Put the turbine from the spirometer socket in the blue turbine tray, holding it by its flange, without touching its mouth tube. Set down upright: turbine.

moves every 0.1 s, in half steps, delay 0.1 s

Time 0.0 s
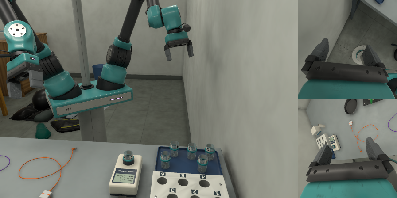C525 R403570413522576439414545525094 L536567506521590461404511476094

hold
L496504492
L490508480502502501500
L481514460505502504500
L473520444505502504500
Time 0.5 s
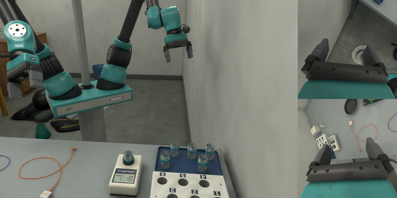C525 R403570413522576439414545525094 L534569503520590461403511477094

L464526429506502505500
L460528421506502505500
L456532413506502505500
L458530414506502505500
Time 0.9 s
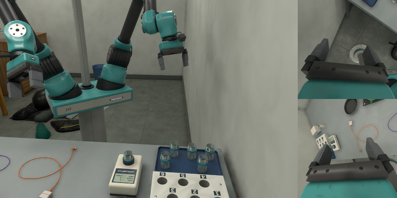C525 R403570413522576439414545525094 L526574487516593466403509478094

L458530414505500504500
L457530411503500502500
L457530411503498502500
L459530413503498502500
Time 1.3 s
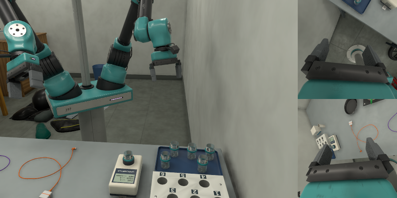C525 R403570413522576439414545525094 L516582465513594470403507478094

L457530411502496501500
L457528411502496501500
L457530411500496503500
L459532413499494502500
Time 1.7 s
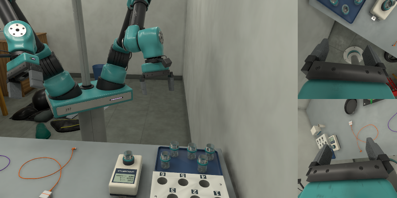C525 R403570413522576439414545525094 L506589446513595472403506476094

L459530413497494500500
L456532410497494500500
L459532410496492502500
L459534413496492502500
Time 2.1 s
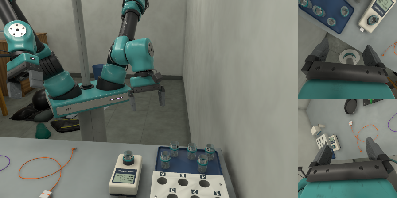C525 R403570413522576439414545525094 L498595429513595471404505471094

L459536415496492502500
L460540414495490504500
L464542422495490504500
L467544434496492502500
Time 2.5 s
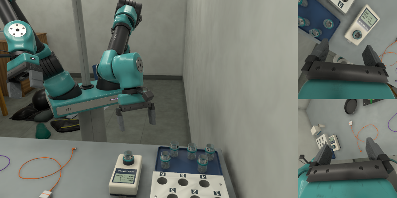C525 R403570413522576439414545525094 L489603410513594469407502464094

L478538453497494500500
L488530470499494502500
L494516485
L496506495
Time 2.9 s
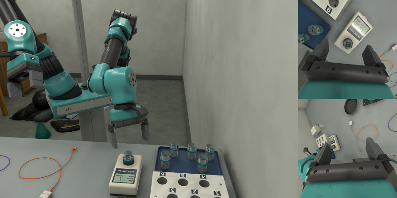C525 R403570413522576439414545525094 L485611401514594469409500460094

hold
hold
hold
L498508496
L498520493
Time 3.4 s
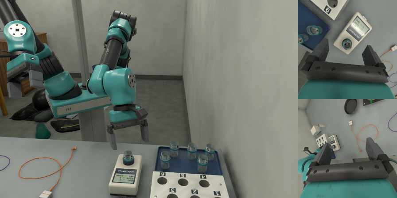C525 R403570413522576439414545525094 L484612400514594469408500460094

L496532495
L498538496500500500486
L497542498
L498538499500500500474
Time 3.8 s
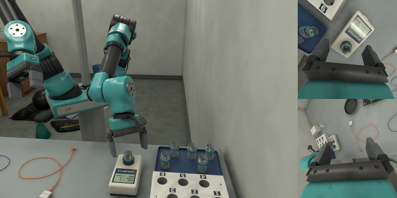C525 R403570413522576439414545525094 L484620399513594469408500460083

L500528500
L503520500498500499478
L500510500
L500504500
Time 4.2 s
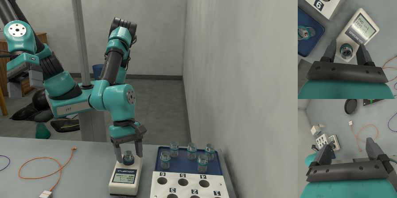C525 R403570413522576439414545525094 L484624399514594469408500460052

hold
L500502500500500500479
hold
hold
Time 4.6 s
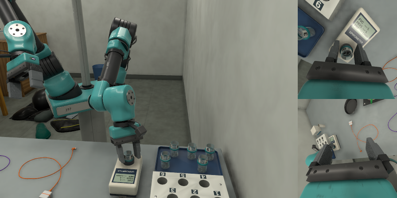C525 R403570413522576439414545525094 L484625399514594469408500460039

hold
L500500500
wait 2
L500496500
L500494500
L500488500
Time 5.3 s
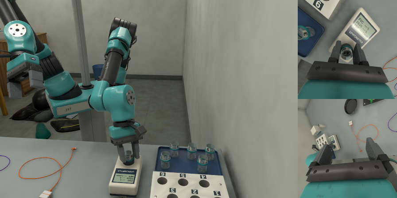C525 R403570413522576439414545525094 L484624399514594469408500460035

L500484500
L500478500
L500474500
L500466500
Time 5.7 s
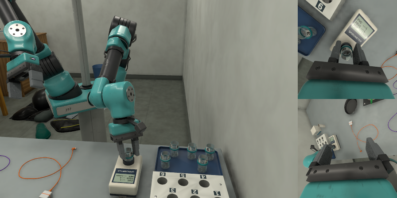C525 R403570413522576439414545525094 L484620399514594469408500460035

L504464501500498500500
L520464503500492500500
L539468505502484501500
L567476509502474501500
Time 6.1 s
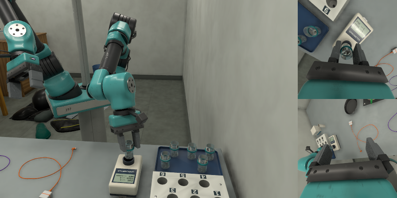C525 R403570413522576439414545525094 L486613400515594469410500457035

L585482510500470500500
L594490512500468500500
L599494513500466500500
L599502513500466500500
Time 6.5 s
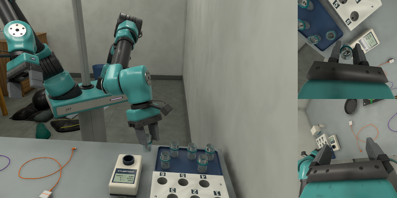C525 R403570413522576439414545525094 L505609402521594474423500437035

L594506512498468499500
L580512511500472497500
L567514509501476498500
L548514507500482500500
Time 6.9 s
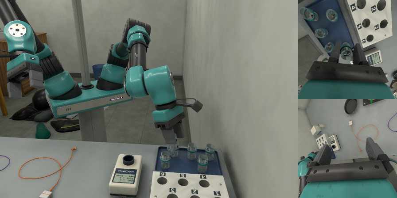C525 R403570413522576439414545525094 L524611405527594479439500421035

L531512506500490500500
L513508503500496500500
L503504500500498500500
hold
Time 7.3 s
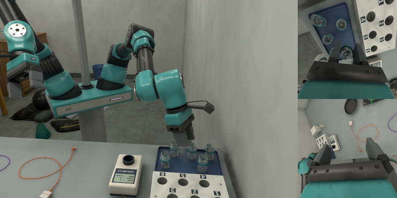C525 R403570413522576439414545525094 L530613406528594481445500417035

hold
hold
L500512500
L501524498
L501540498
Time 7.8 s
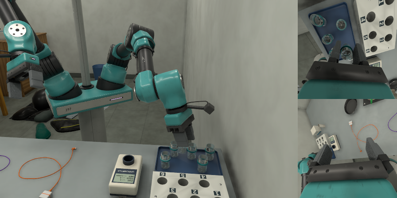C525 R403570413522576439414545525094 L530614406528594481445500416035

L500548500
L500550500
L500548500
L500536500
